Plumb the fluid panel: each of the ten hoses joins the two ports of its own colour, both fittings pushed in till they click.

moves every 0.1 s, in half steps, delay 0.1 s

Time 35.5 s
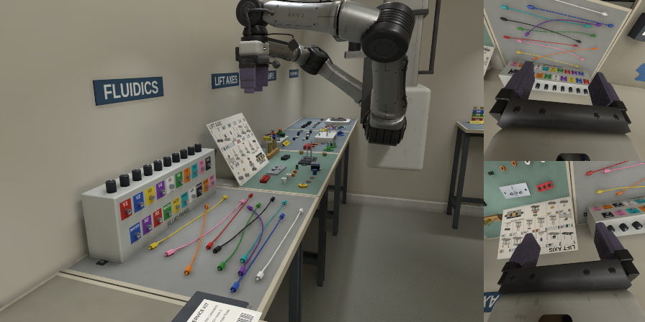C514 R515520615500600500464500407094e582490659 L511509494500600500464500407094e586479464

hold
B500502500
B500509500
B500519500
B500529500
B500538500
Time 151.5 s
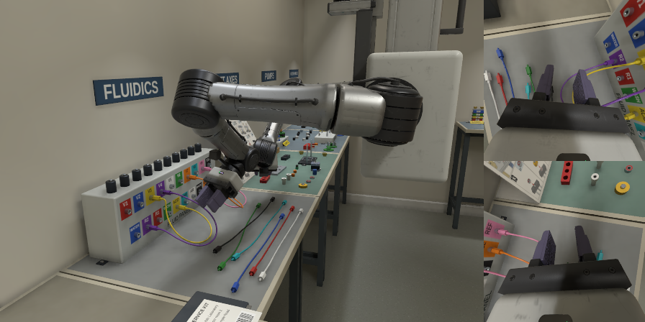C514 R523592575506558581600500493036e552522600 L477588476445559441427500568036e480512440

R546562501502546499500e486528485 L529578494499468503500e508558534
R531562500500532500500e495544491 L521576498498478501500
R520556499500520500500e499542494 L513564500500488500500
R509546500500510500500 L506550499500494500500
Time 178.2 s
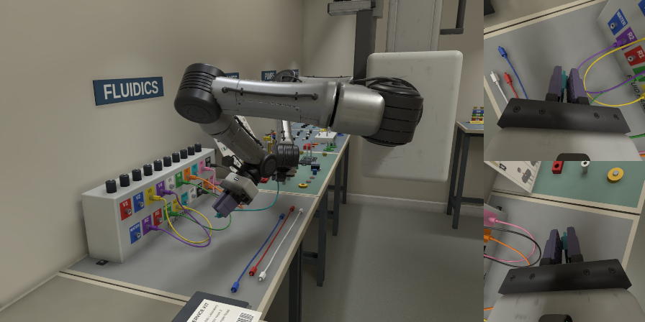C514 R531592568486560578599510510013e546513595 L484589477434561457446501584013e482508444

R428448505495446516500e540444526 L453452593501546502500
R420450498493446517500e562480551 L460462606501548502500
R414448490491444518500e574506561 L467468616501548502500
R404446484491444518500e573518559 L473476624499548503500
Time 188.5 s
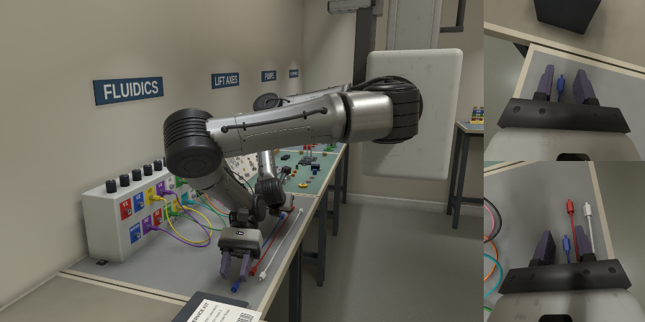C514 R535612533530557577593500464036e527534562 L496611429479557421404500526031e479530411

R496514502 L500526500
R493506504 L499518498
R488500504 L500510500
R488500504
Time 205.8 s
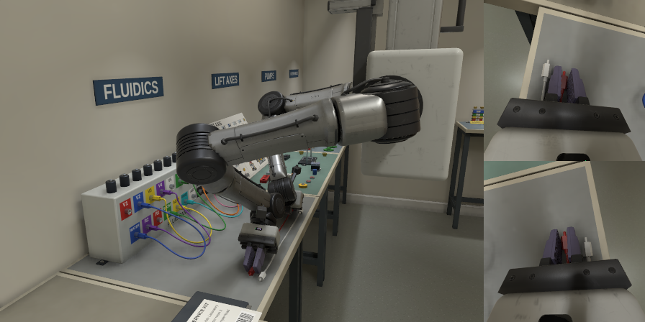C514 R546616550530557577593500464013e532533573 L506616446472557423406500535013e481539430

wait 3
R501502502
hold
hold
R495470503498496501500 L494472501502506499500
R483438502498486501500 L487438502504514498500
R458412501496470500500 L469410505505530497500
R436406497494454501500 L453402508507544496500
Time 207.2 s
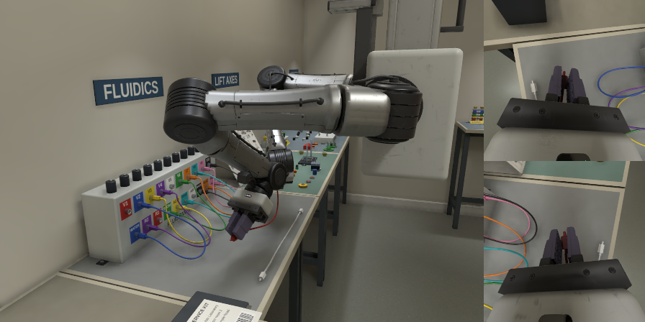C514 R529592547498561579600499503013e530509571 L494592448447563443427501568013e478514422

R390448439501450502500 L426446504500550500500
R390454435501452502500 L428450505500548500500e518442426
R391460432501454502500 L428452508499548503500e519470410
R389466428501454502500 L429456510499546503500e521492395
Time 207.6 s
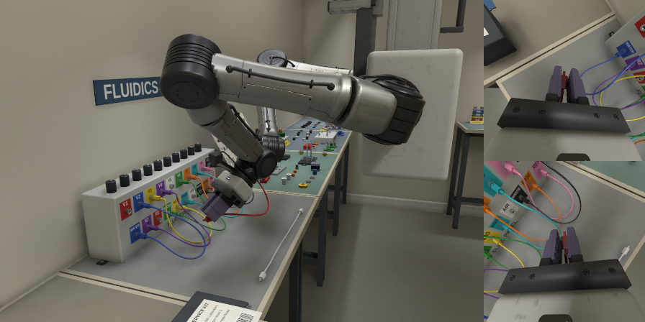C514 R507581535470561573592500538013e528497561 L479580449431563465456500590013e481497410

R390472426501454502500 L429462511499546503500e524506398
R391478423501456502500 L429464516501544502500e528516400
R392488420501456502500 L427466519502546504500e530524409
R394500419502454504500e484534468 L427470524500546504500e527532421
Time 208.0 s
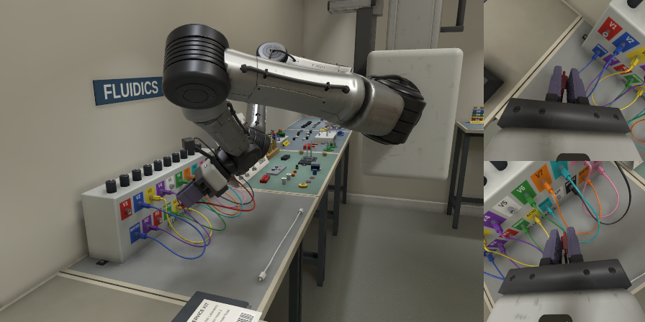C514 R484574520448560561576500565013e526493551 L464571451422562489486501599013e486497390

R396520420502454504500e481564480 L424478532500546504500e520536438
R401544425502454504500e480592488 L424488541502546504500e514542457
R413570435500458504500e484612490 L430508543503542505500e503544480
R429590449499466503500e490628494 L439530538502534504500e495538498
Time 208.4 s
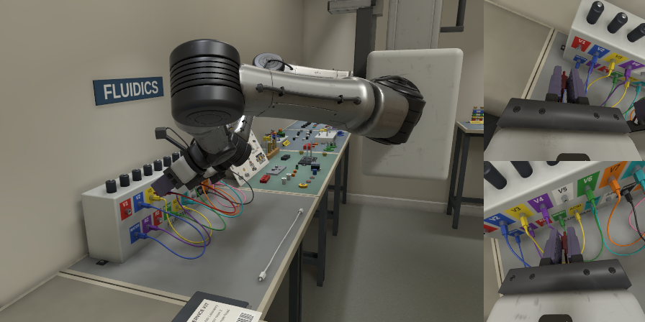C514 R463578504431558543552499586013e523504545 L449566457421560515519501598013e491503377

R451602471499478503500e496622493 L455560530503522501500e486540516
R467602492e504614495 L466580522503512501500e479546529
R470584507498496501500e508588494 L470576520
R465560515 L467558524
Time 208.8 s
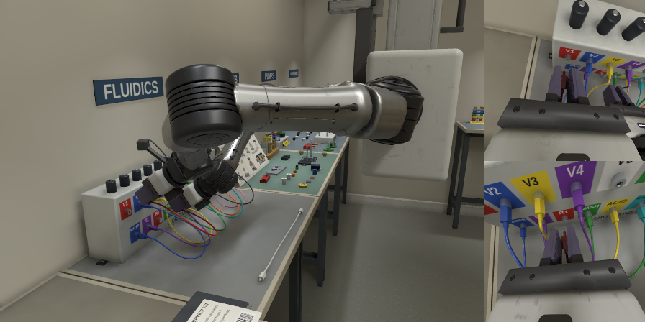C514 R451596496423557530536500593013e522527543 L438576464424558529536501593013e488511379

R463532516 L465530524
R470516515 L472514521
R484506508 L486504512
hold
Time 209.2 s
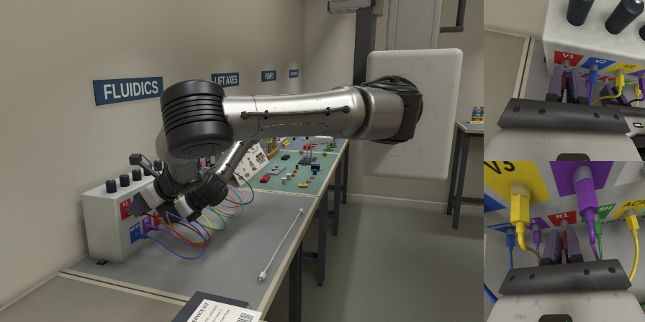C514 R444604499423557530536500593013e523536541 L432584468424557529536500593013e485516386

hold
hold
hold
R495502503 L496500500
R489502505e504514503 L492500502
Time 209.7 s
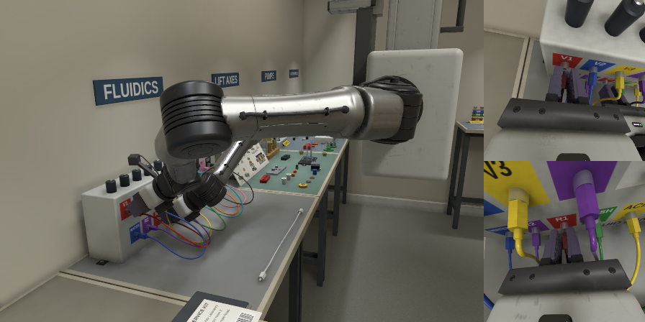C514 R443604500423557529536500593013e523536541 L431584469424557529536500593013e485516387

R486500507e505518504 L488500504
R482498509501500502500e504516503 L487500505
R474494515502500504500e503510501 L487500505
R465492520503500505500 L485500505
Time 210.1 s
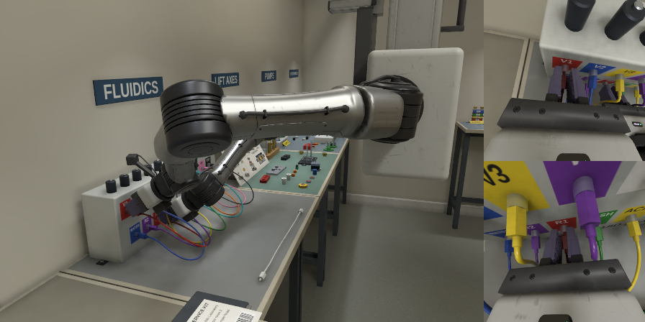C514 R442604500424558530536500593013e523538542 L430584469424557529536500593013e484516388

R459488525 L480500506
R452486529504500507500 L479500506
R450486530 L479500506
L477500507
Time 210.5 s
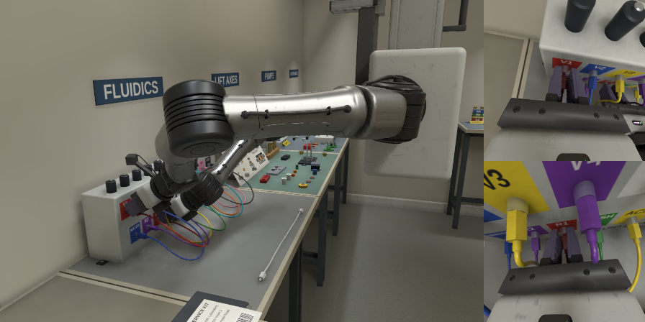C514 R441604501424558529536500593013e523539541 L430584469424558530536500593013e484515389

R462488522501502506500 L471498508501500502500
R469492518 L463494510502500504500
R475496513502502504500 L454488512501500506500
R479500508500502500500 L450486512502498508500
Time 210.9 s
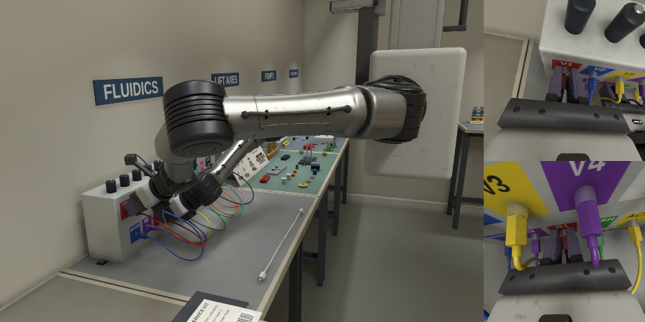C514 R441604501423557529536500593013e524539541 L429584469424558530536499593013e484515389

R481500507 L452484511
R483500506500500500500 L452486511
R488500504 L466490508502498508500
R494502501 L481494503501498506500
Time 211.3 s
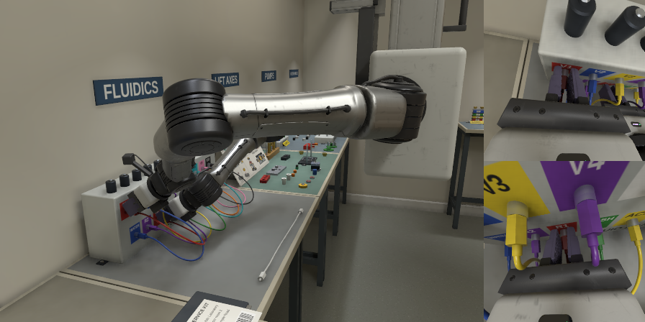C514 R441604501423557530536500593013e524539541 L428584470425559530536500593013e484515390

R502502499 L494498501500500504500
R505502497 L505500497
R508502498 L507500496
hold
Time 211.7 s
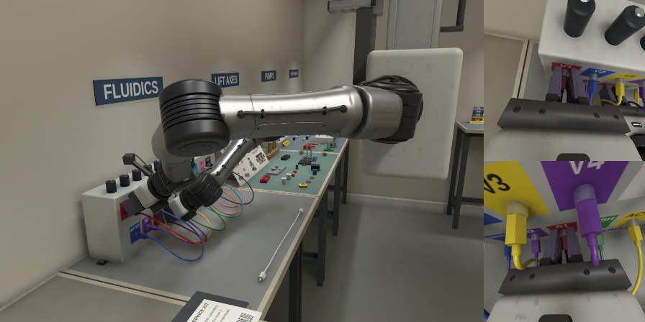C514 R441604501423557530536500593013e524540542 L428584470424558530536500593013e484516389

hold
R504502498500500500500 L504502498
hold
hold
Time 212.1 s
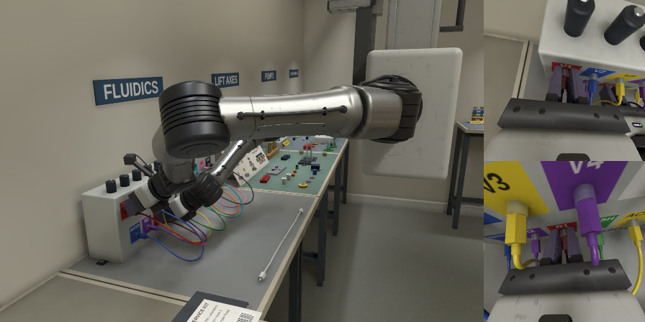C514 R441604501423556530536500593013e524540542 L428584470423557530536500593013e484516388

hold
R502500499500500500500 L502500499
hold
hold
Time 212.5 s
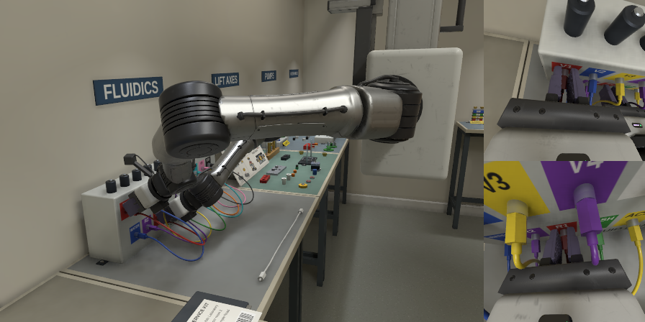C514 R441604501423556530536500593013e524540542 L428584470423557530536500593013e484516388

hold
R502500499500500500510 L502500499500500500510
R502502499500500500509 L502502499500500500509
hold
R502500499
hold
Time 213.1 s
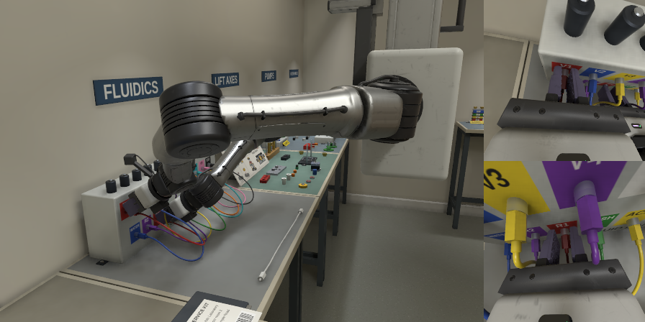C514 R441604501423556530536500593023e524540542 L428584470423557530536500593013e484516388

hold
L500498500
R513486495498500496500 L514486493500498500500
R537466485498502496500 L536470479
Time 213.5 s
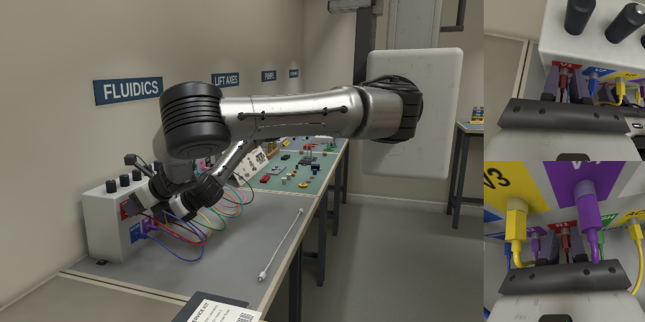C514 R441604501423556530536500593022e524540542 L429584470423557530536500593022e484516388

R560442476499504498500 L556458460499492498500
R575426471502508499500 L566456440499486498500
R584414475500512500500 L567464421499478498500
R588412480500518500500 L565476406501470497500
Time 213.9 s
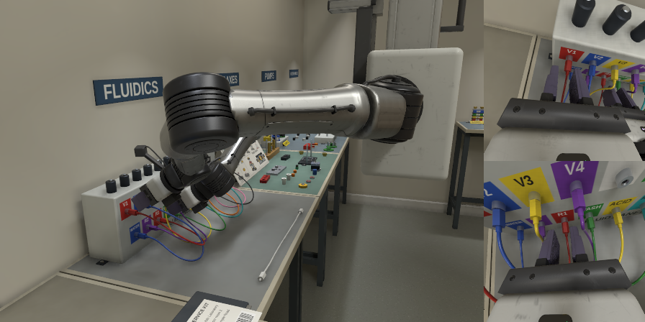C514 R452594497424557532538500592022e523533547 L438577462422558525531500595022e488513379

R597424497499526498500e497454513 L564492405501460497500e537518436
R608442519501532497500 L566500414499452498500e526524458
R614466543502538499500e505478527 L567510432499448498500
R616486560500542500500e503462519 L565514451499448498500
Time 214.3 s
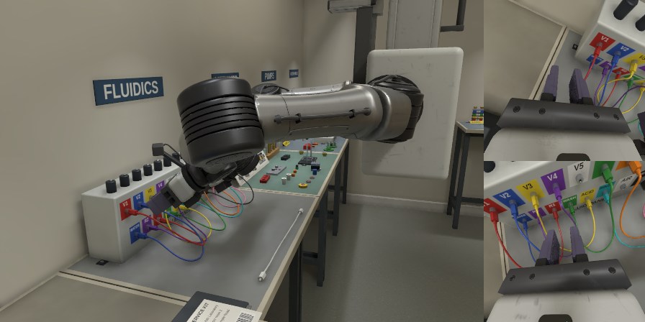C514 R471578496431558543553500585022e523523551 L452574444419559505506500600022e496515366

R615498567500544500500e503438510 L565516465500450500500
R613508572499546498514e502428499 L566520471500450500514
R612516575501548497500e503434492 L567524477499450498500
R612520575501552497500e503438489 L567526482499450498500
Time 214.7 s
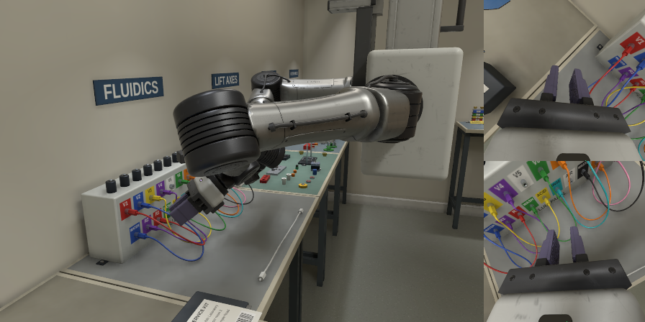C514 R495577509446558561575501566022e524513553 L465577435423559477471499596022e493519370

R611524576499554498500e503444485 L568530488499452498500e465522563
R611528576499556498500e504462495 L572534492500452500500e455482593
R610534574500556500500e505502522 L576536499500452500500e450460618
R608542571500558500500e507540544 L579538505498450501500e455476624
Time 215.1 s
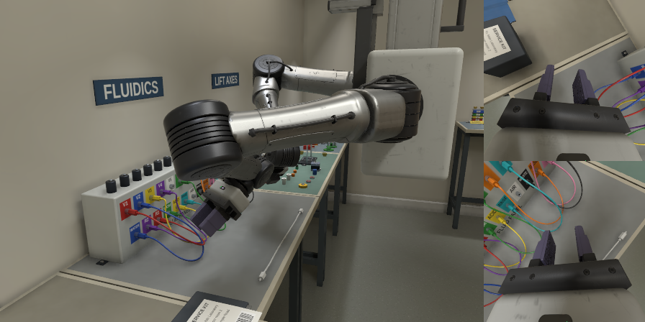C514 R517581524471559576593500536036e524502552 L480583432435560453441500581036e486521383

R606548563501560497500 L584542511498450501500e470508617
R601552552501562497500 L590548517496452502500e479536608
R589556542502558499500 L586556523498456501500e487546601
R576560535502552499500 L579560527497460499500e493538605
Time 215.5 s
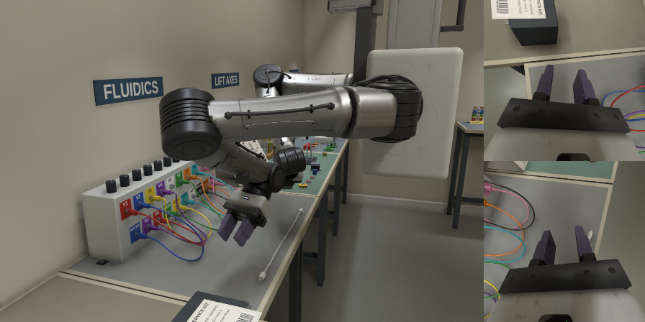C514 R538590537504558581600500495036e526512562 L496591434454559434418500557036e479521406

R558562526502540499500 L564560524497468499500e499534590
R542562517502528499500 L547560517498478501500e504544561
R525552510500516500500 L529552508500486500500
R513540503500508500500 L514540502
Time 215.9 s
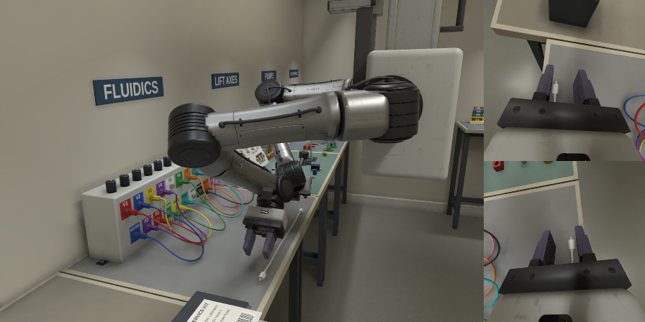C514 R551603543528557577594500466036e529524569 L510603439469557424407500537036e479530424

R503524501 L504524503
hold
R500502500 L500504500
hold
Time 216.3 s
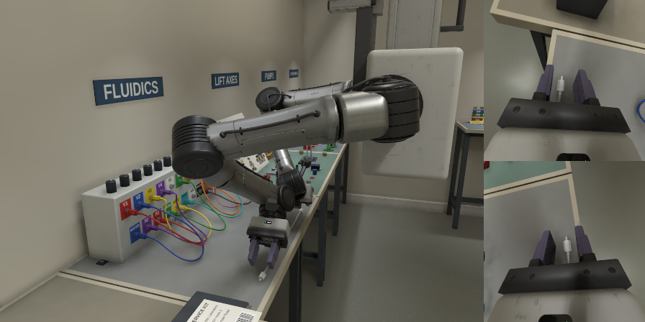C514 R553609544531557576593500463036e530529570 L512609439472558423406500535036e480535425

R500500500498500501492 L500500500500498500492
R499506498 L501504502
R499516498 L501516506
R499526498500502500500 L501526506
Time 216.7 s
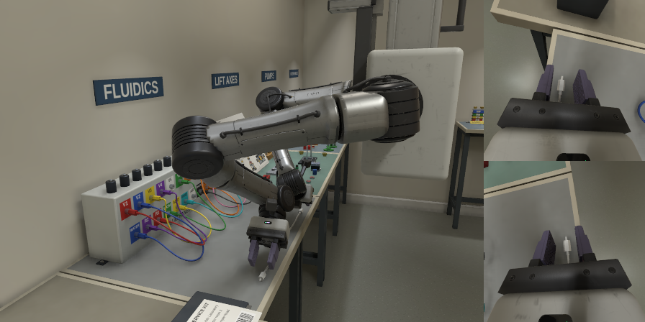C514 R553609544530558576593500463036e530529570 L512609439472558423406500534036e480535425

R499530498 L501532502
R500528500 L500528500
R500522500 L499522498
R500512500 L500512500
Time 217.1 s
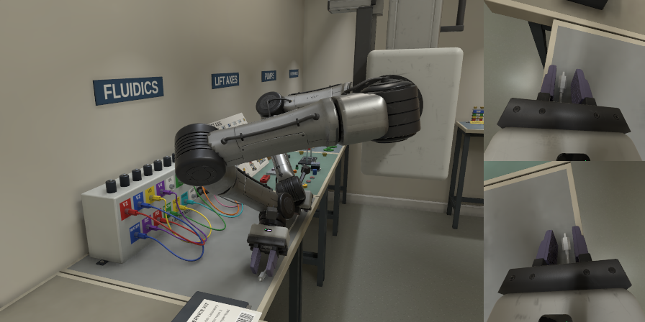C514 R553615543531557576592500462028e530534569 L512615440472558423406500534028e481539427

L500506500
R500502500500500500472 L500502500500502500472
hold
L500502500500500500500
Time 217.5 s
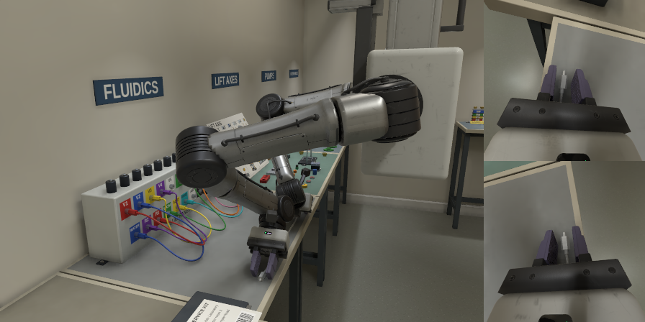C514 R553616543531557576592500462028e530535569 L512616440472557423406500534028e481540427

hold
hold
hold
hold
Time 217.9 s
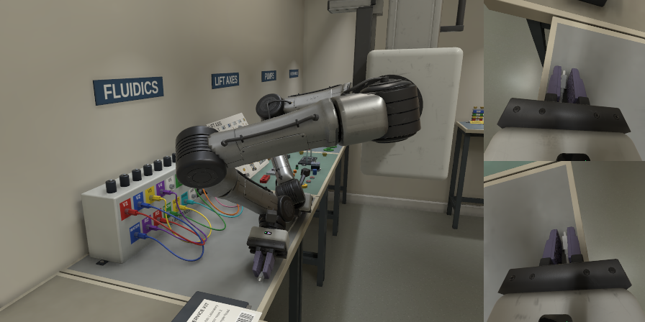C514 R552616543531557576592500462013e530535568 L512616440472557423406500534013e481540427

hold
R495470503498494501500 L496472502502506499500
R483438506496486502500 L491440505502514499500
R455412514494470501500 L476414515504530498500
